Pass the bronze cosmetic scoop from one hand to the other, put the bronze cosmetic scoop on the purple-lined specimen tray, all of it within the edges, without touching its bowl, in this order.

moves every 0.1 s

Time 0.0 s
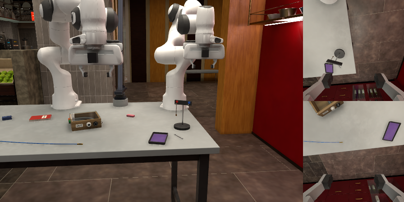C514 R447532475500600500600500496080e383459575 L564531549500600500600500495080e552456666

R500500500500500500460 L500500500500500500460
R504502502502501499460 L498500498501498501460
R510505506504503498460 L496500495504495503460
R516510510507505497465 L494499493506493505467
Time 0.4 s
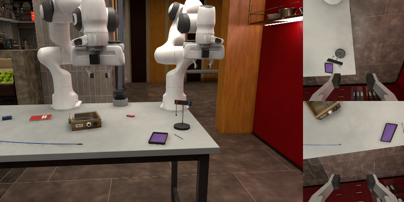C514 R450533477502600504600498492043e383460574 L562531547497600504600503501041e553454663

R520512512509506495500 L493499491506491506500
R524513514510507494500 L492499490507490507500
R528515516512508494500 L491499488509489508500
R531517518513508493500 L490499487510488509500
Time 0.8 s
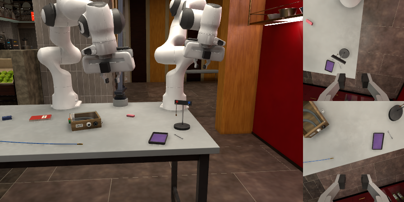C514 R461539484512597520598492480030e386465570 L559531542484598514597513518030e554447652

R530518518513508493500 L489499487510487509500
R531516519513509493500 L489498487509487508500
R531517519514509493500 L490498487509487508500
R531517518514509492500 L490498487510487509500
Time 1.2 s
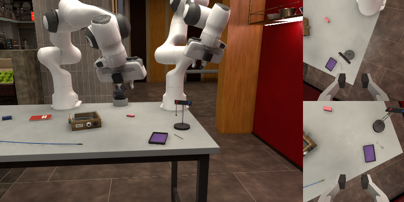C514 R475547492526589537593488465030e390472566 L554530537468592523589521540030e554442638

R531517517513509492500 L489499486510487510500
R531517518513509492500 L489499486509487509500
R531517518513509492500 L490498486509488509500
R531517518513509493500 L490498486510488509500
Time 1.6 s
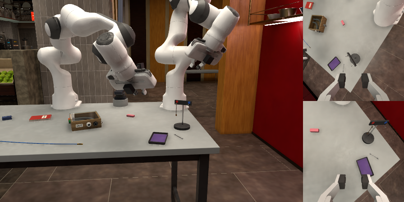C514 R489554500541577549585487449030e392479563 L549529530451582528576525560030e552439625

R532516518514509492500 L490498487510487509500
R531516518514509492500 L490498487509487509500
R530517517513509493500 L489498486509487509500
R531517517513509492500 L489498486510487509500
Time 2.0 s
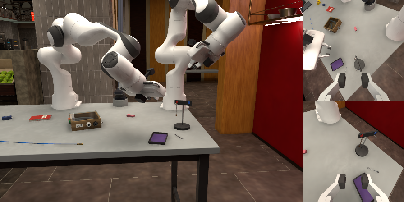C514 R501560507554563556577490437030e395487560 L545528525437572527561525576030e549437614

R531518517513509492500 L490498486510487509500
R529519516513509493500 L490498486509487509500
R526520515512509493500 L490498486509487510500
R520521512510508494500 L490499486510487510500
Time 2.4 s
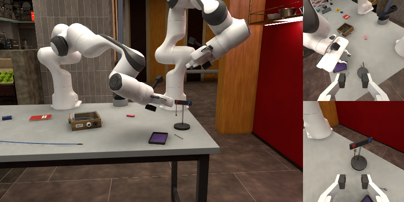C514 R514569514567545559567496426030e398496558 L540527519422559523541519589030e546438605

R514521509508506495500 L490498486510487509500
R509517506506504496500 L490498486509487509500
R505513503504503497500 L490498485509487509500
R503506501 L492498487508488508500
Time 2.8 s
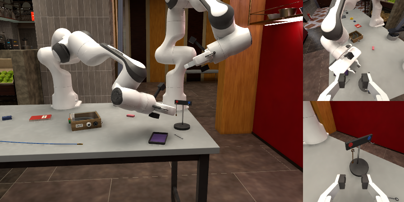C514 R518577517574535558562500421030e400503557 L535526511411543512517508598030e543439597

R501503501501501500500 L494499490506491507500
L495499492505492506500
R500501500500500500500 L494499493505493505500
R500500500 L496499495504495503500
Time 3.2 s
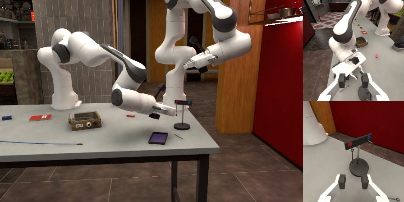C514 R519577517574534558561500421030e400504557 L533526508406535505505501600030e543439595

L498500498
hold
hold
R505502504500500500492
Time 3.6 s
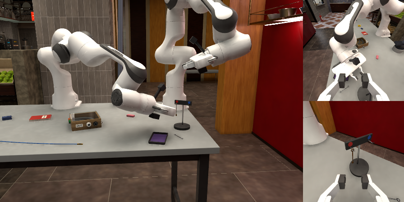C514 R518577517574534558561500421030e400504557 L533526507406535504505500600030e542439595

R511505510
R516507515500499500500
R518507515
R516506513
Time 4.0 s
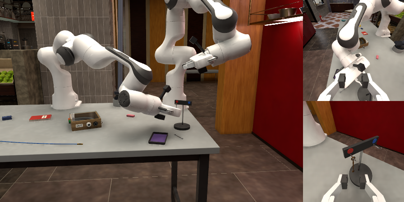C514 R526580524574534558562500422022e403507559 L533526507406535504505500600030e542439595

R513506512
R509504507500500500500
R506502505
R503502503
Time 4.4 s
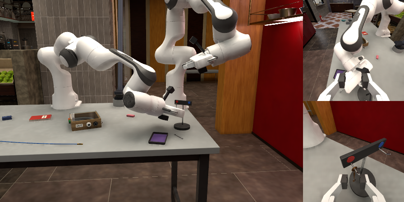C514 R529581527573534559562500422022e406510561 L533526507406535504505500600030e542439595

R502501501
hold
hold
R500500500500500500478
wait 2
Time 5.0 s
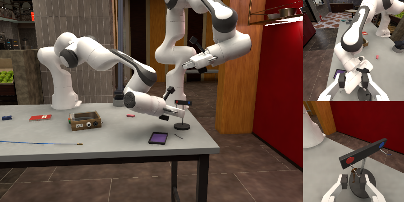C514 R529582527573534558562500422022e406510561 L533526507406535504505500600030e542439595

hold
hold
hold
R500500500499500500500
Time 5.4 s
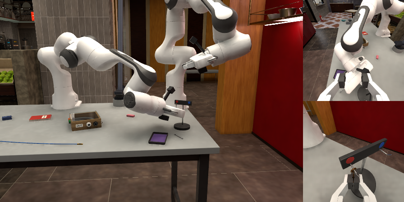C514 R529582527573534558562500422001e406510561 L533526507406535504505500600030e542439595

R499500497493500502500
R498500494487500505500
R497500492485500506500
R497499492485500506500
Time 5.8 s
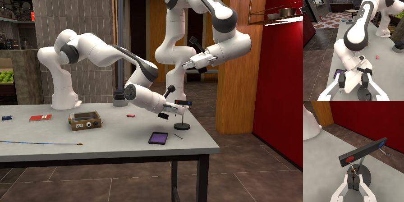C514 R529582525571547552563491422001e407505563 L533526507406535504505500600030e542439595

R497498492484500506500
R497498493485500506500
R498497494488500505500
R498496494492500504500
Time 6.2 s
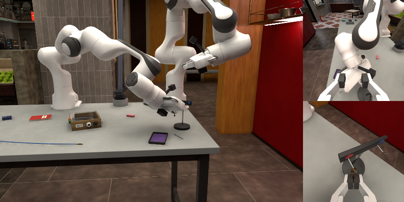C514 R527581521567563540564480426001e409498566 L533526507406534504505500600030e542439595

R498496495
R498497495
R498499495
R499499497
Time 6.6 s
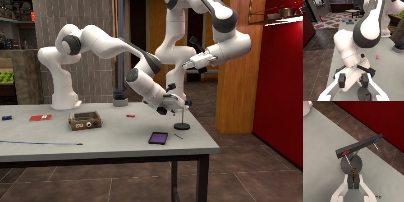C514 R527579519566565538564478426001e409497566 L533526507406535504505500600030e542439595

hold
hold
R496495493500501499500
R490490488501502498500
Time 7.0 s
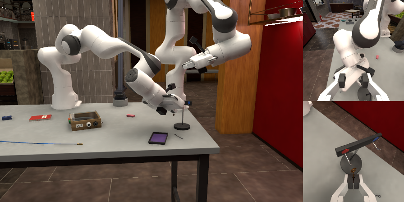C514 R526579519566565538564479426001e408496566 L533526507406535504505500600030e542439595

R484485488504506495500
R482483495507509491500
R481481497507511489500
R480480497508511489500 L499500500
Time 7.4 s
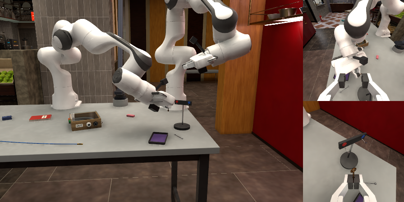C514 R518571514578553533551478417001e399488562 L533526507406534504505500600030e542439595

R480480497509511489500 L493502500
R479480496509511488500 L486504501
R479479496508511488500 L477507502
R479479496508511488500 L469510502
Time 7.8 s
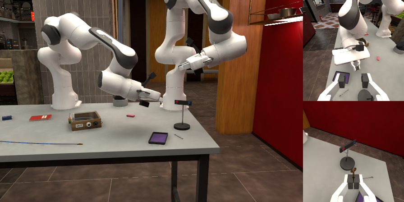C514 R510564513590537525533481408001e386480558 L528527508406534504505500600030e542439596

R479480496509511488500e474488496 L462513502500500500500
R479480496509511488500 L460513503
R480480496508510488500 L461513503
R480481496508510488500 L464512503
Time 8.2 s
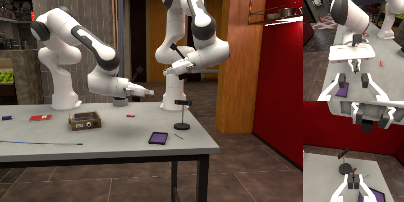C514 R500554511598516509511489401001e374475557 L510533509406534505505500600030e540439596

R482483496507509490500 L470511502
R486486497506507492500 L477509502
R490489498505505493500 L484508501
R492493498503504495500 L491505500
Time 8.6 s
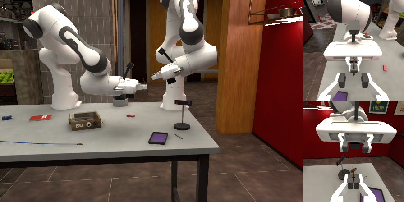C514 R493547510600503497497498400001e366472557 L499537509406534505505500600030e537439595

R496496498502502497500 L495503500
R499498500
hold
hold
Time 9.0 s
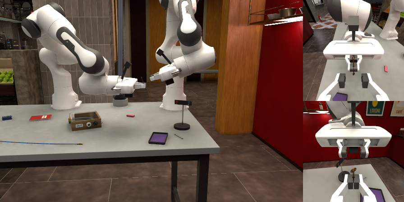C514 R492546510600500495495500400001e365472557 L498538509406534504505500600030e536439595

hold
L493502501500500500490
L485505501
L482506501
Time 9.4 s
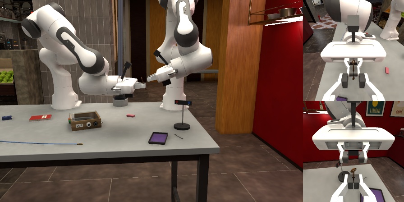C514 R492546510600500496496500400001e365472557 L493540510406534505505500600020e535439594

R499500500 L485506501
L488505501
R500500500 L492503500
L495501500
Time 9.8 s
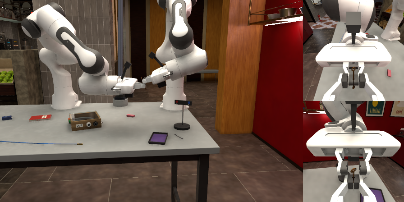C514 R492546510600500496496500400001e365472557 L489541510406534504505500600020e533439593

L497501500
hold
L500500500
L500500500500500500480
hold
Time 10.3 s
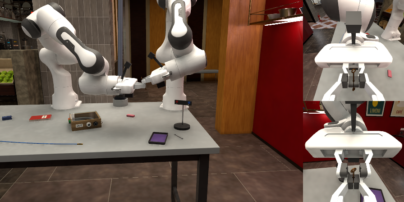C514 R492546510600500496496500400001e365472557 L488542510406534504505500600020e533439593

hold
hold
R500500500
hold
hold
R500500500500500500529
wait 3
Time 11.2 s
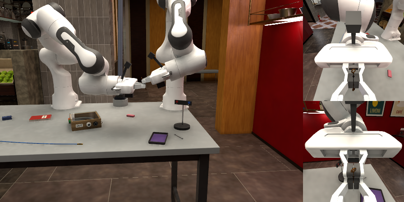C514 R492546510600500496496500400001e365472557 L488542510406534504505500600001e533439593

hold
hold
hold
hold
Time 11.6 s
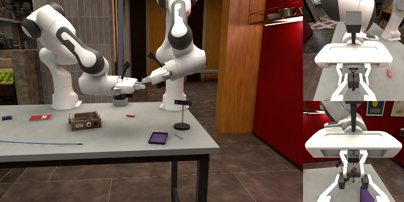C514 R492546510600500496496500400030e365472557 L488542510406534504505500600001e533439593

R495500500 L504498500
R488500501 L512496499
R477500501 L516499497497503498500
R467500502 L512507495493509495500
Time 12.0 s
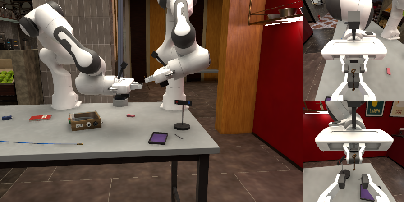C514 R487546510600500495495500400030e362469558 L492541509407536505506502600001e534439593

R463500501 L507513494492513493500
R467500501 L505515493491513492500
R474500501 L504515493490513492500
R482500501 L504515494490513492500e486506487
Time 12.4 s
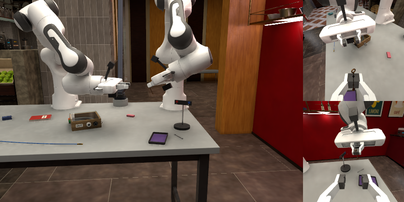C514 R472546510600501495495500400030e354464562 L495547506414547518527514595001e530442586

R490500501 L505516493490513492500e486506487
L505516493490513492500
L505516493491513492500
L504515493491513492500
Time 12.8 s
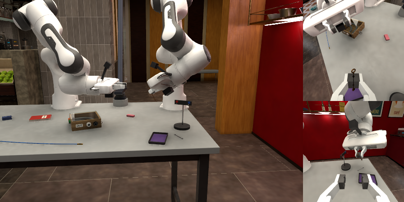C514 R470546511600500495495500400030e353463563 L497553504423559525546522586001e525445581

R500500500 L504515493490513492500
L505515493490513492500
L505515493490513492500
L505516493490513492500
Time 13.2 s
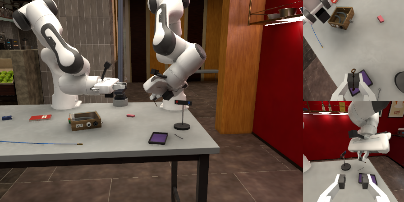C514 R470546511600500496496500400030e353463563 L500561500439573530567528568001e521447577

L505515492490513492500
L505515493491513492500
L505515493490513492500
L505516492490513492500
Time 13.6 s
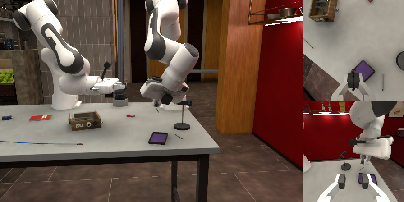C514 R470546511600500496496500400030e353463563 L502567497452583530581528551001e517449575

L505515492490513492500
L505515492490513492500
L505515493490513492500
L505515494490513492500
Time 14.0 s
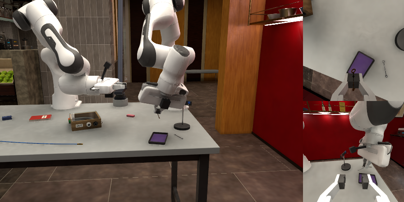C514 R470546511600500496496500400030e353463563 L504574493471592525594523526001e513451573

L504514495490513492500
L503514496490512492500
L502513497490512492500
L502513498490513492500
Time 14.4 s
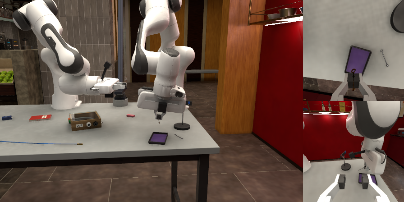C514 R470546511600500496496500400030e353463563 L506580491486598515599514503001e510453573

L502512498490513493500e488503503
L501511500491512493500
L500509500492509494500
L501506500494506496500
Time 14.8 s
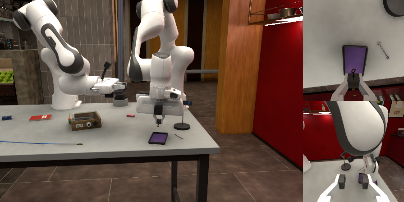C514 R470546511600500496496500400030e353463563 L506585491498600503599503484001e505454574

L501503500497503498500
hold
L500501500
hold
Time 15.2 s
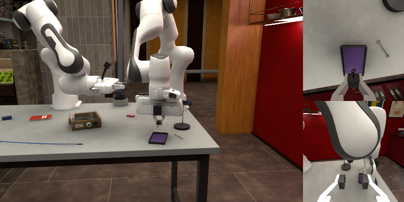C514 R470546511600500496496500400030e353463563 L507586491500600500598500481001e505455574

hold
hold
R491500501 L500507500
R481500501 L500514500
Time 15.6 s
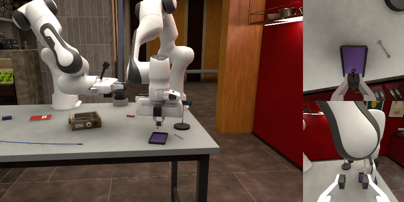C514 R468546511600500496496500400030e352462564 L506587490500600500598500481001e504455573

R473500500 L500521500
R471500502 L500523499
R475500501 L500522501
R483500501 L500515500
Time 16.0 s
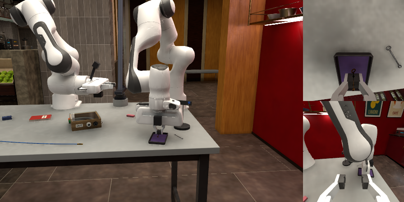C514 R456546511600501495495500400030e348458568 L507597491500600501598500481001e502461568

R492500500 L500510500
L500507500
L500505500
L500503500
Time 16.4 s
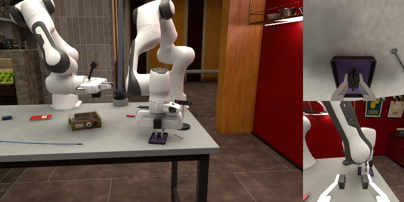C514 R455546511600500495495500400030e347458569 L507600490500600500598500481001e501463565

hold
hold
L500500500500500500513
hold
hold
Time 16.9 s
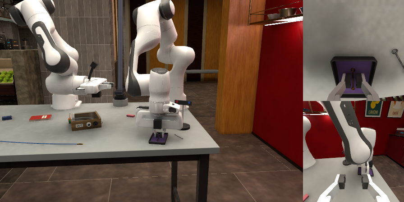C514 R455546511600500496496500400030e347458569 L507600490500600500598500481009e501463565

hold
L500499500
L500491500
L499480500500500500540
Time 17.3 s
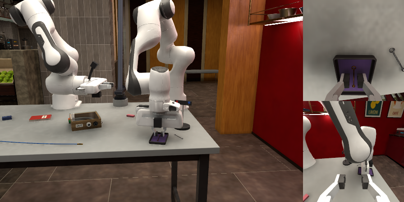C514 R455546511600500496496500400030e347458569 L507597490500600500598500481021e501462566

L500469500500500500540
L501462500500500500540
L500461500500500500538
L500466500e509483521
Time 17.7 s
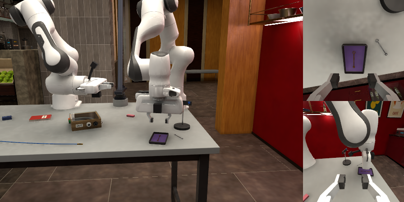C514 R455546511600500496496500400030e347458569 L507583491499600500598500481054e506453575

L500475500
L500483500
L500492500
hold
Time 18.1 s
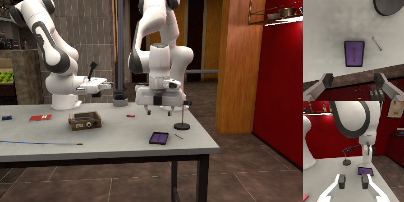C514 R455546511600500496496500400030e347458569 L507575491500600500598500481080e509449580

hold
hold
hold
hold
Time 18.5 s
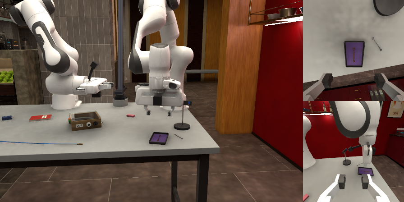C514 R455546511600500496496500400030e347458569 L507575490500600500598500481080e509449580

hold
hold
hold
hold
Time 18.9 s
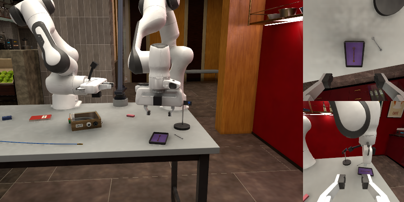C514 R455546511600500496496500400030e347458569 L507575490500600500598500481080e509449580

done
